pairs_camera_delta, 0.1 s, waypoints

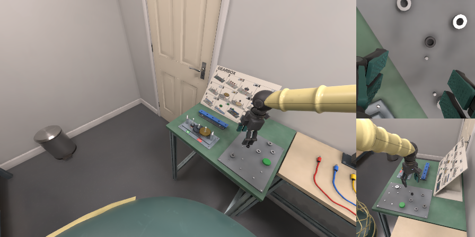R 354 92 715, -1 72 69, -1 69 -72, 78. Camera 641, 0 -73 -69

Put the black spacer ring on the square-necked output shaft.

position x=+42 y=+41 z=+19 rotation rx=+0.0 ry=-4.0 rz=-4.4
